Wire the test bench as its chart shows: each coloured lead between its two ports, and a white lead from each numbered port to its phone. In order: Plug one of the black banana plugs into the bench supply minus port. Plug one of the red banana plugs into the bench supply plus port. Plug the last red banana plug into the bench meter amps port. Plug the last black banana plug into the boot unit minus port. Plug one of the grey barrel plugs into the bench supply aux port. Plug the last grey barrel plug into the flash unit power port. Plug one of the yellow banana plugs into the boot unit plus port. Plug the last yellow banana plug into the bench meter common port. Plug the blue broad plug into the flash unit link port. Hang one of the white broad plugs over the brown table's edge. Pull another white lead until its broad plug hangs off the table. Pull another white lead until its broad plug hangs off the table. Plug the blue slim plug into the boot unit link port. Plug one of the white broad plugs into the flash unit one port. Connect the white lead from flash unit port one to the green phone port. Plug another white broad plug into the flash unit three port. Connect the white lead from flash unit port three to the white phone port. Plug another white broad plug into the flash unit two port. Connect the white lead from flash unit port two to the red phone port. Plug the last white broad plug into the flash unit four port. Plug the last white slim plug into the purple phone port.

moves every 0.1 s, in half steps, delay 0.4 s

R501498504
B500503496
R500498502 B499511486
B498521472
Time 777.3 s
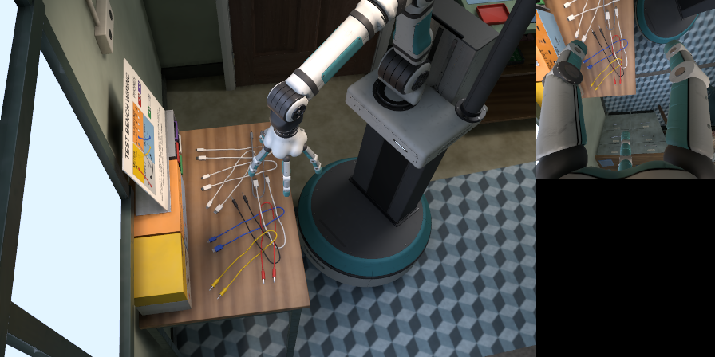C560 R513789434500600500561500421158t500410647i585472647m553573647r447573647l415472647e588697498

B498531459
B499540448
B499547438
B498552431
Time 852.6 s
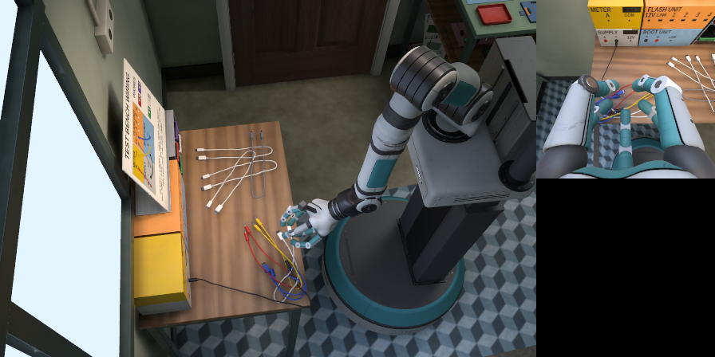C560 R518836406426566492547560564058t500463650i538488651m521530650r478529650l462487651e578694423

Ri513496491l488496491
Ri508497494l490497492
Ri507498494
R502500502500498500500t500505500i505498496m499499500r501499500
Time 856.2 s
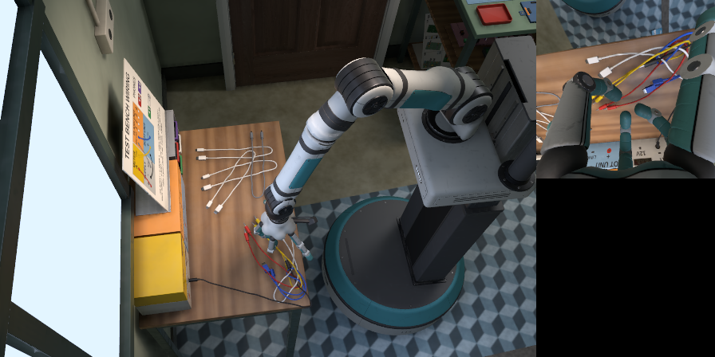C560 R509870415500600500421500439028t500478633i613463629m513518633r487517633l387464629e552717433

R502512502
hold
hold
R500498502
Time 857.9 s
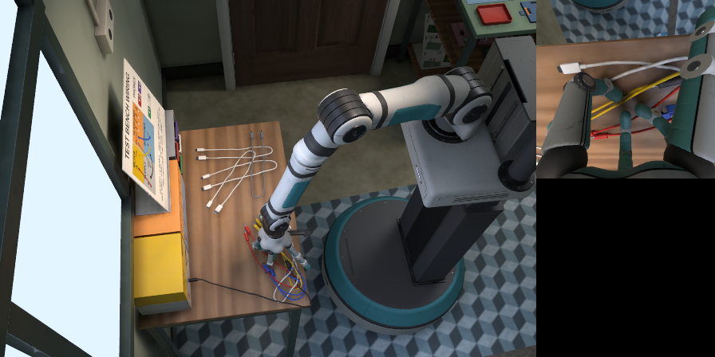C560 R508891415500600500422501437028t500478633i613463629m513518633r487517633l387464629e545735430

hold
Rt500504500m498497500r502497500
Rt500505500m497496500r503496500
Rt500505500m497496500
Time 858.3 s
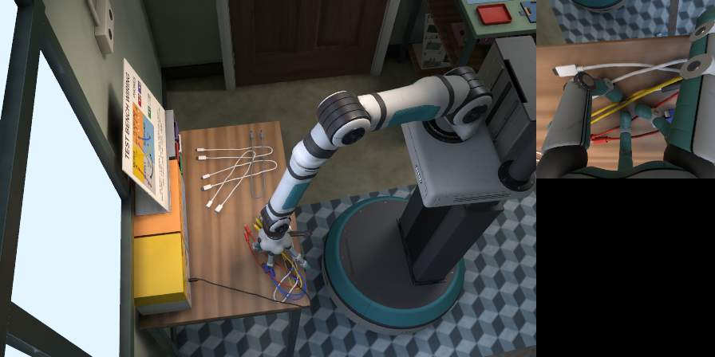C560 R508892415500600500422500437027t500478633i613463629m513518633r487517633l387464629e545736430

Rt500505500m497496500r503496500
Rt500505500m497496500r503496500
Rt500505500m497496500r503496500
Rt500505500m497496500r503496500
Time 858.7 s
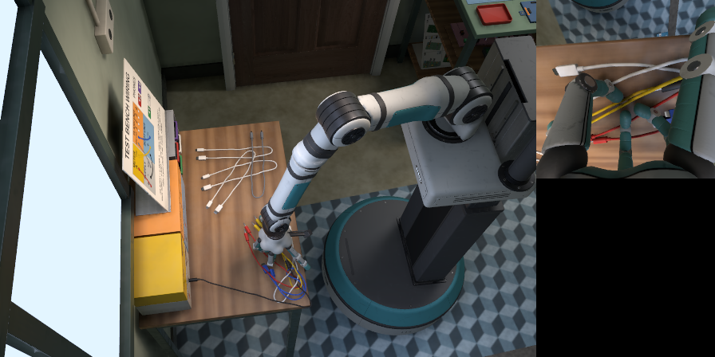C560 R508892415500600500422500437021t500482633i613463629m511515633r489515633l387464629e545736430

Rt500505500m497496500r503496500
Rt500505500m497496500r503496500
Rt500505500m497496500r504496500
Rt500506500m496495501r504495501
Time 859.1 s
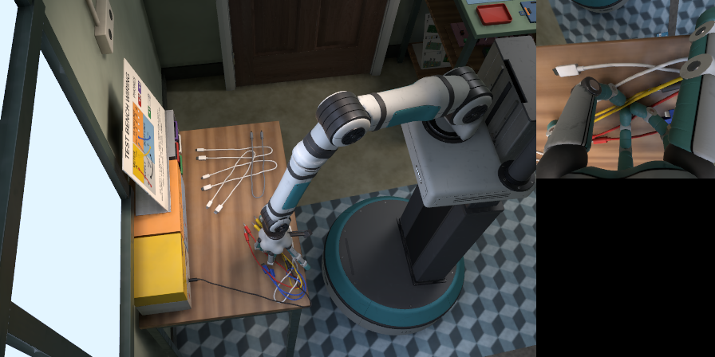C560 R508892415500600500422500437011t500487633i613463629m508511633r492511633l387464629e545736430

Rt500501499m495494501r502499499
Rt500505496m496496496r504496496
Rt500511490i497501503m493492491r507492491l503501503
Rt500517486i494502505m491489487r510488487l506502505
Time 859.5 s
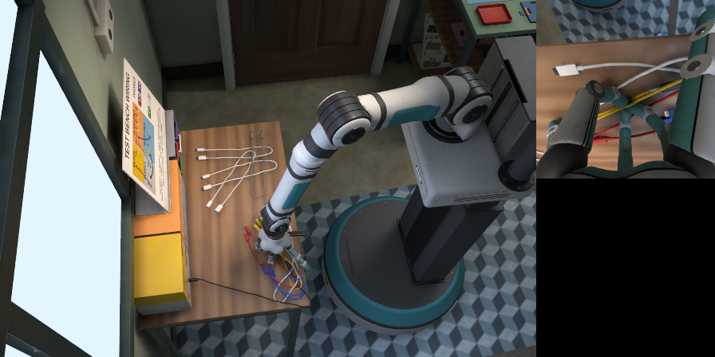C560 R507892415500600500422500437004t500492634i613463629m507508634r493508634l387464629e545736430

Rt500517486i494502506m490488487r510487487
Ri494502505m490488488l506502505
Ri494502505r510487488l506502505
Ri494502505l506502505
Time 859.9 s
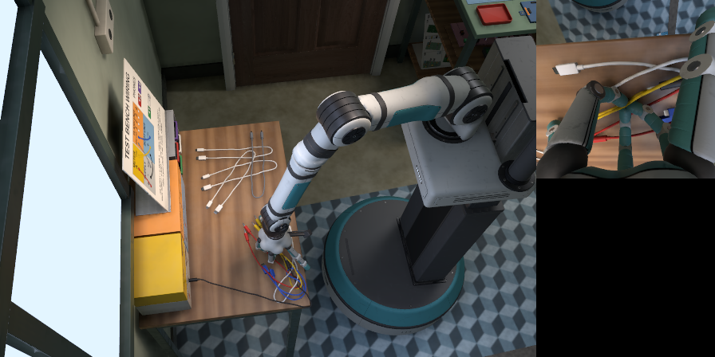C560 R507892415500600500422500437002t500492634i613463629m506507634r494507634l388464630e545736430

Ri494502505l506502505
Rl506502505
hold
hold
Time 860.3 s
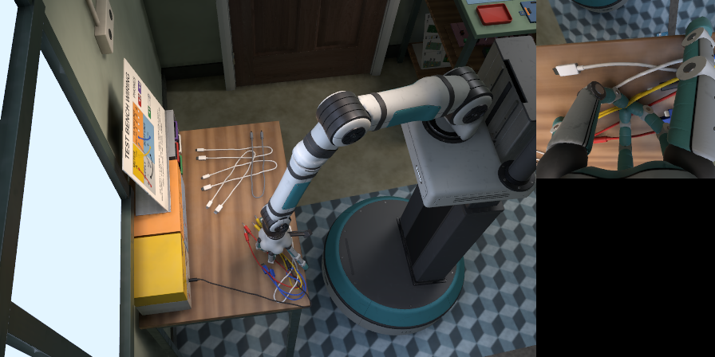C560 R507892415500600500422500437001t500493634i606465635m506507634r494507634l394466635e545736430

R500488502i495502504
R500470504
R495452511
R492438519
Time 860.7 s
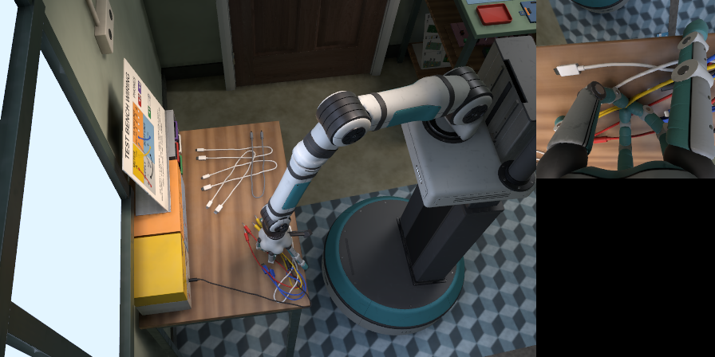C560 R508892415500600501422501437001t500493634i605466636m506507634r494507634l395467636e545736430

R487432523
R487432523
R487428523
R487422525
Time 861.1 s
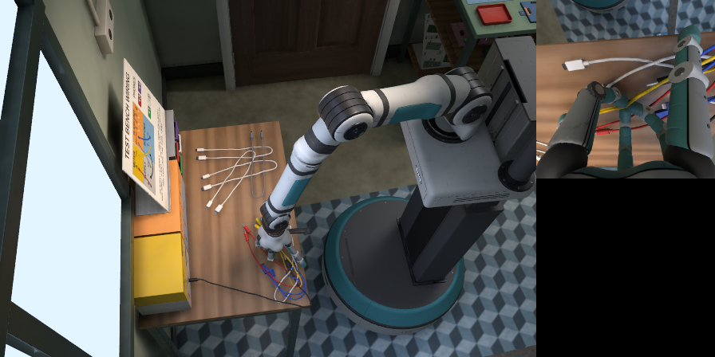C560 R507886416500600501422500437001t500493634i600467640m506507634r494507634l400468640e546731431

R487420525
R487420525
R487418527
R485420526
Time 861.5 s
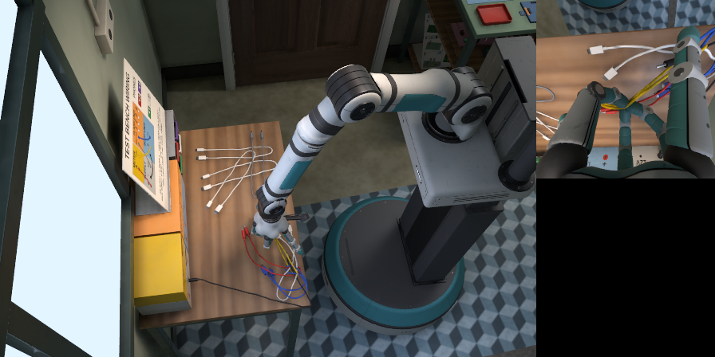C560 R504872420500600500422500437001t500493634i600468640m506507634r494507634l400468640e550719436

R489436521
R492458513
R497478506
hold
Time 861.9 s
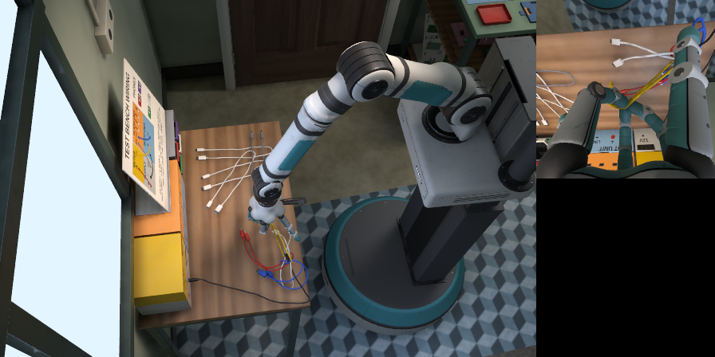C560 R500852425500600500422500437001t500493634i600468640m506507634r494507635l400468640e557704443

hold
hold
hold
hold
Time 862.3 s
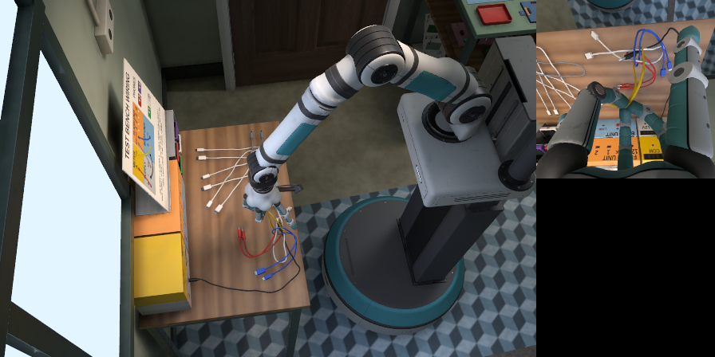C560 R499845428500600500422500437001t500493634i600468640m506507634r494507635l400468640e559701444

hold
hold
hold
hold
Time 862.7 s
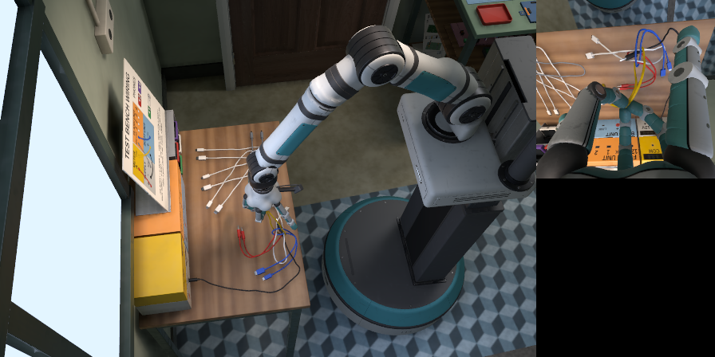C560 R499845428500600500422500437001t500493634i600468640m506507634r494507635l400468640e559701444

hold
hold
hold
R503482504
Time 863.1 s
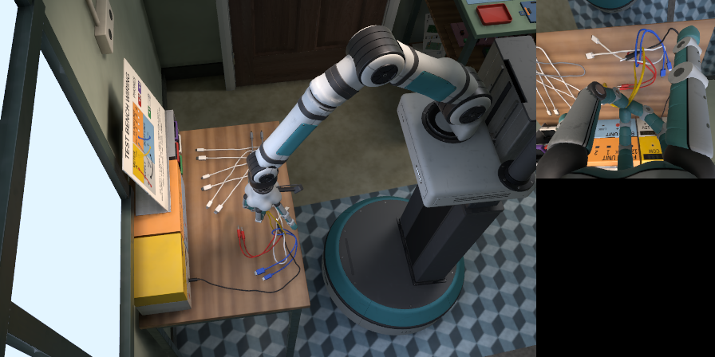C560 R499845428500600500422500437001t500493634i600468640m506507634r494507635l400468640e559701444

R503462506498500502500
R505436507498500504500
R507416509500500504500
R507402509499500506500
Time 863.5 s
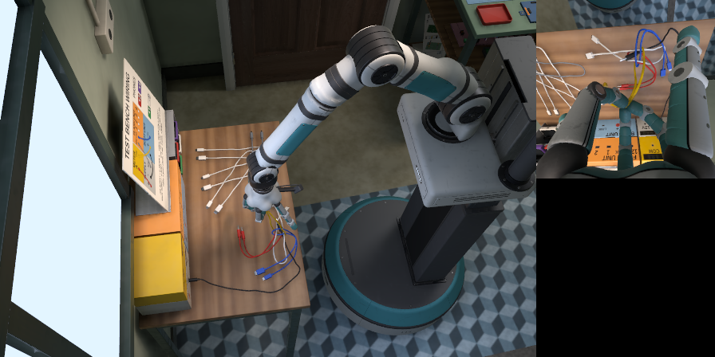C560 R499845428500600500422500437001t500493634i600468640m506507634r494507635l400468640e560701445

R507398511497500506500
R509398511497500506500
R507400511499500508500
R507400509499500510500
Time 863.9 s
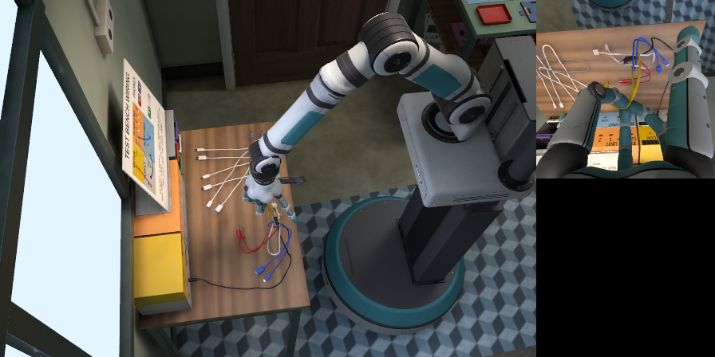C560 R500833429498600499422498437001t500493634i600468640m506507634r494507635l400468640e566693447

R507398509497500510500
R509400509497500510500
R509400511499500510500
R509398511499500510500
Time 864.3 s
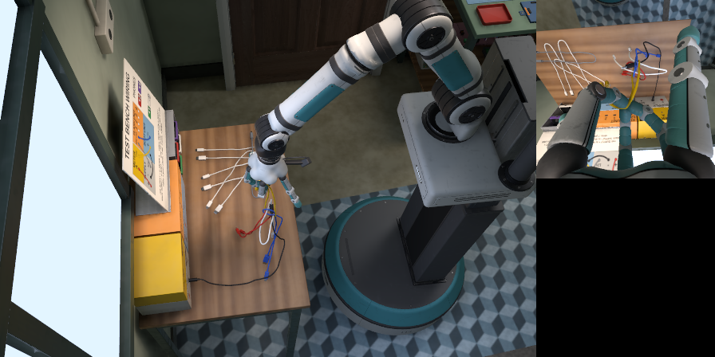C560 R501811431492600498422493437001t500493634i600468640m506507634r494507635l400468640e581682451

R507400509497500512500
R507408509497500510500
R507420507499500508500
R503436506499500506500
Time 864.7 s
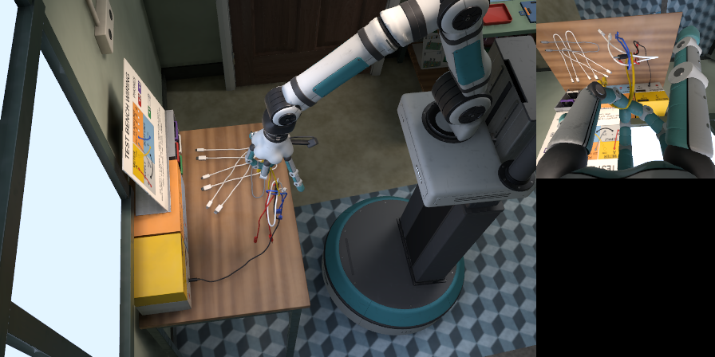C560 R502789432484599496423485438001t500493634i600468640m506507634r494507635l400468640e597674456

R503450504
R501456504500500502500
R501458504
R503458504500500502500
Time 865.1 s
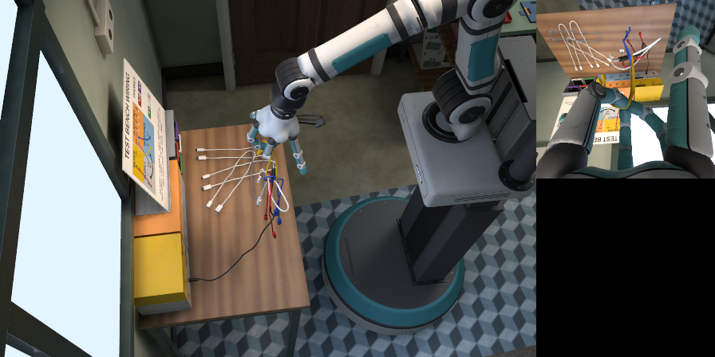C560 R503768433476597494425478438001t500493634i600468640m506507634r494507635l400468640e611671459

R503456504
R503456504498500502500
R503456504
R504456502500500502500
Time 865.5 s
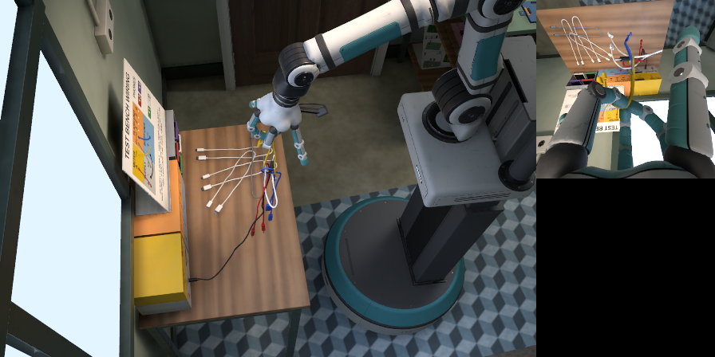C560 R503758434474597494425476438001t500493634i600468640m506507634r494507635l400468640e615670460

R504458502
R503456504
R503456504500500502500
R503454504
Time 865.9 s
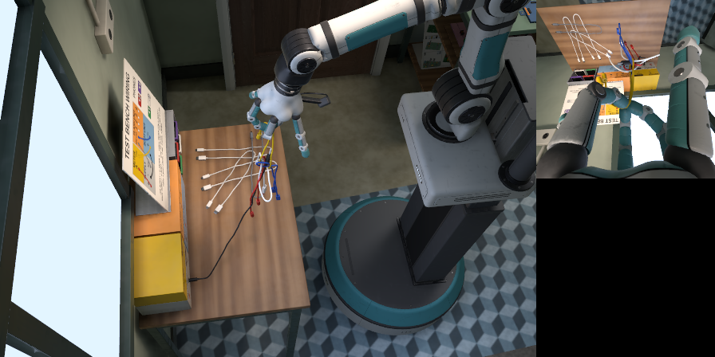C560 R503749434473596493426475438001t500493634i600468640m506507634r494507635l400468640e618670461

R505454505
R505452505
R503456504498500502500
R501458504
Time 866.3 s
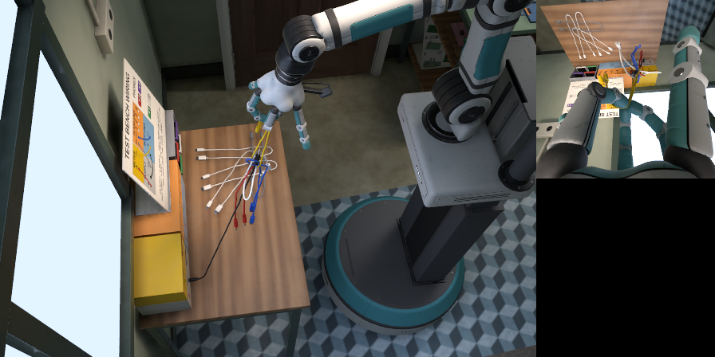C560 R503742434472596494426474438001t500493634i600468640m506507635r494507635l400468640e619670461

R501458504
R504458502
R504460502500500502500
R501464504
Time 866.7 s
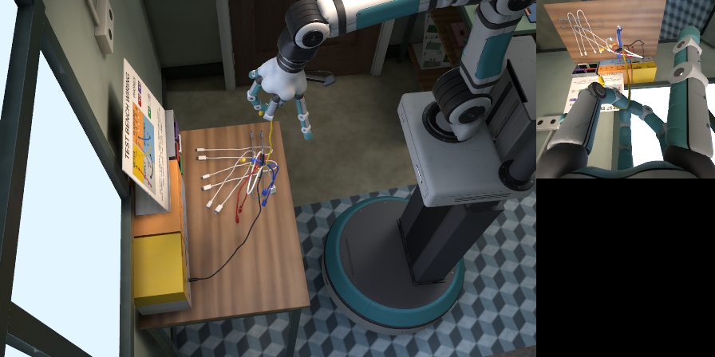C560 R503732434471596493426473438000t500494634i600468640m506507634r494507635l400468640e621670462

R501470504
R501484504
hold
hold
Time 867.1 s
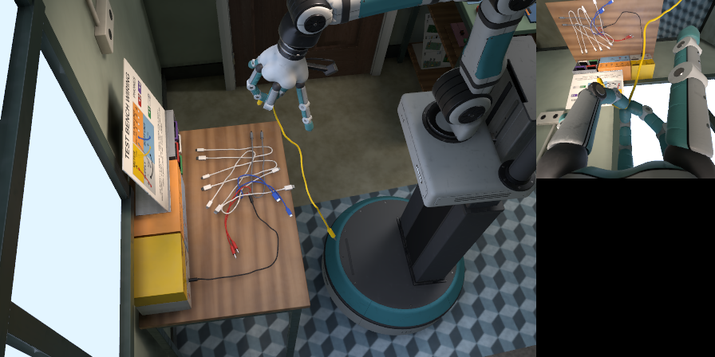C560 R503724434470595493426472438000t500494634i600468640m505507634r494507634l400468640e621670462

hold
hold
hold
hold
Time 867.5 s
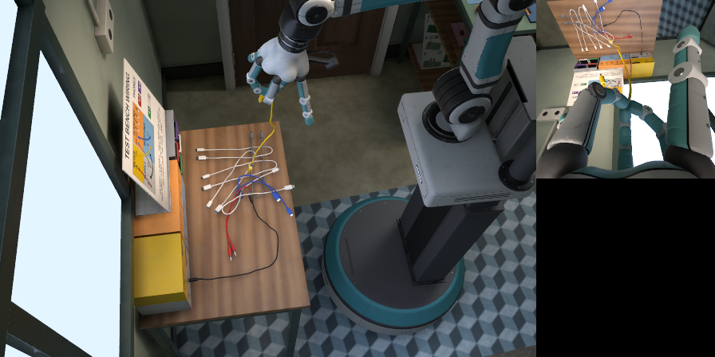C560 R503720435470595493426472438000t500494634i600468640m506507634r494507634l400468640e621670462

hold
hold
hold
hold
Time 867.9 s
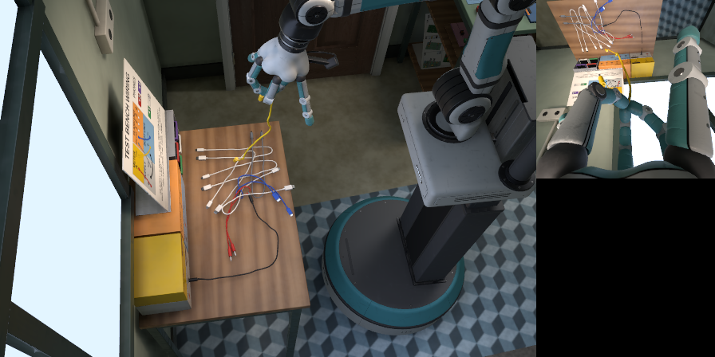C560 R503720435470595493426472438000t500494634i600468640m505507634r494507634l400468640e621670462

hold
hold
hold
hold
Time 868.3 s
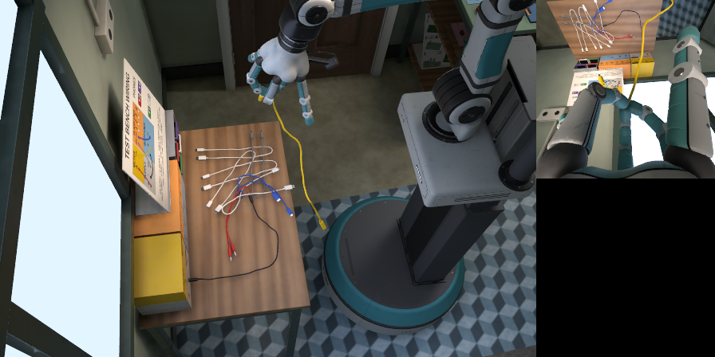C560 R503720435470595493426472438000t500494634i600468640m505507634r494507634l400468640e621670462

hold
hold
hold
hold
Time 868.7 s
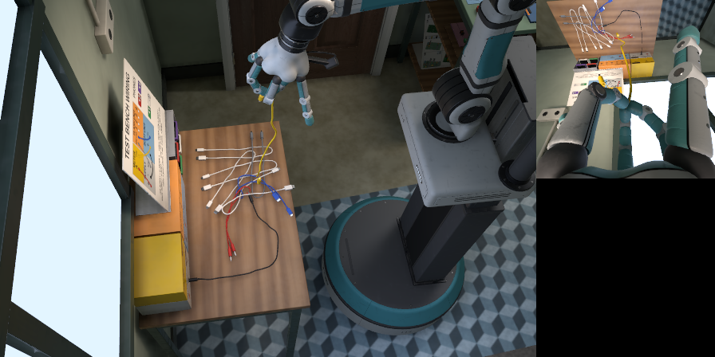C560 R503720435470595493426472438000t500494634i600468640m505507634r494507634l400468640e621670462

hold
hold
hold
hold
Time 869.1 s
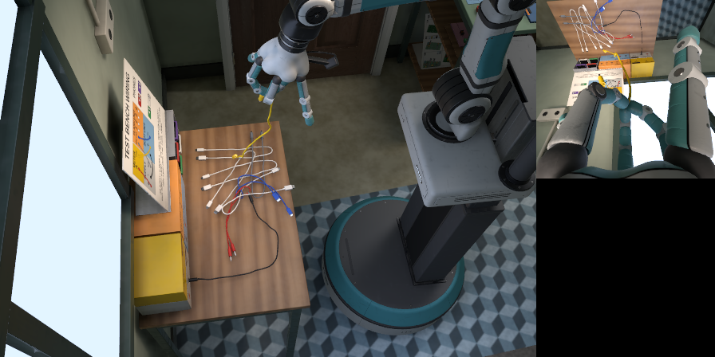C560 R503720435470595493426472438000t500494634i600468640m505507634r494507634l400468640e621670462

hold
hold
hold
hold
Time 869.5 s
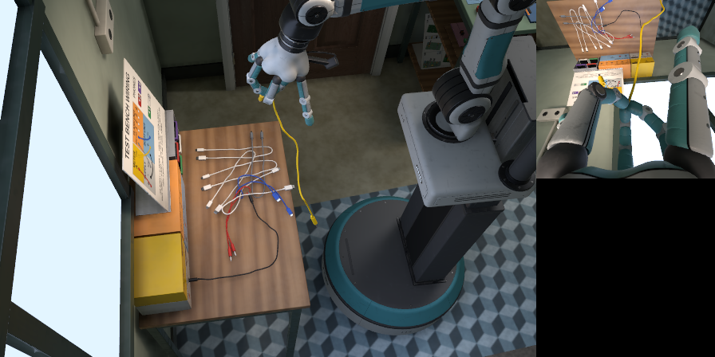C560 R503720435470595493426472438000t500494634i600468640m505507634r494507634l400468640e621670462

hold
hold
hold
hold
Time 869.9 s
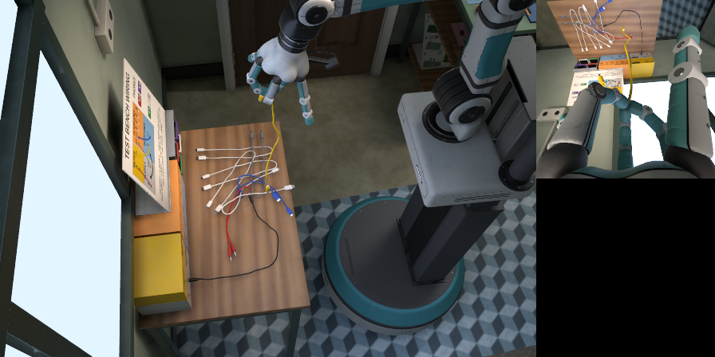C560 R503720435470595493426472438000t500494634i600468640m505507634r494507634l400468640e621670462

hold
hold
hold
hold
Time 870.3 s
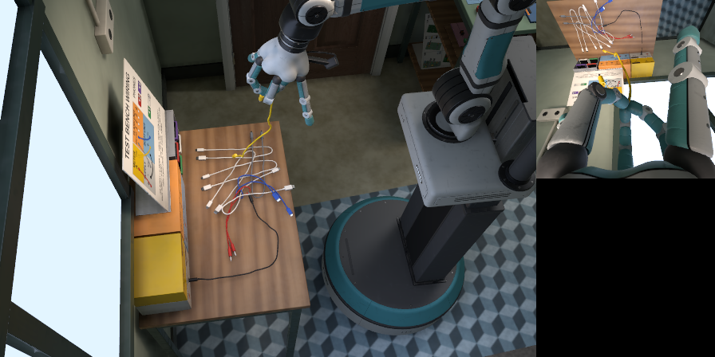C560 R503720435470595493426472438000t500494634i600468640m505507634r494507634l400468640e621670462

hold
hold
hold
hold
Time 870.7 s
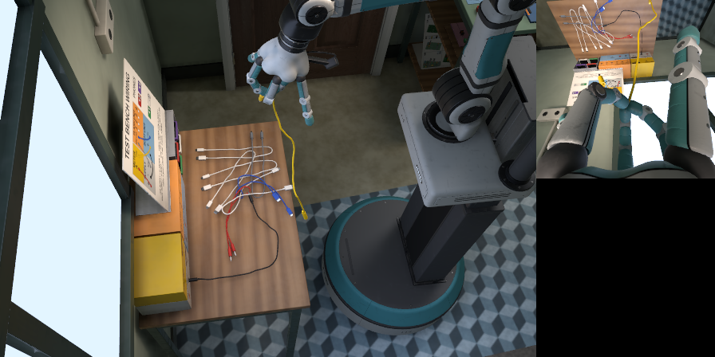C560 R503720435470595493426472438000t500494634i600468640m505507634r494507634l400468640e621670462

hold
hold
hold
hold
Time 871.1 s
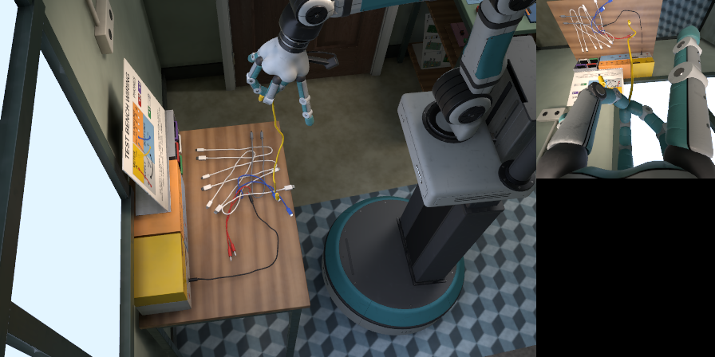C560 R503720435470595493426472438000t500494634i600468640m505507634r494507634l400468640e621670462

hold
hold
hold
hold
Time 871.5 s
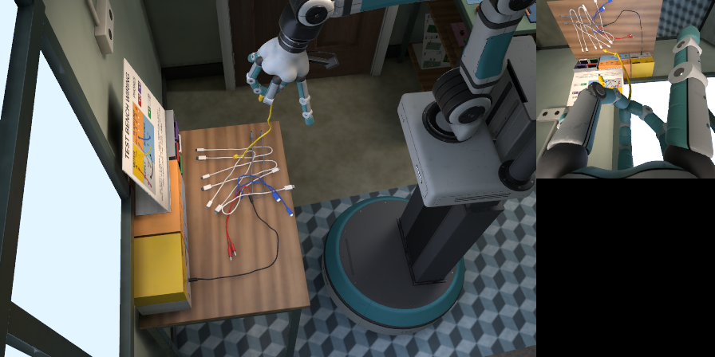C560 R503720435470595493426472438000t500494634i600468640m505507634r494507634l400468640e621670462

hold
hold
hold
hold
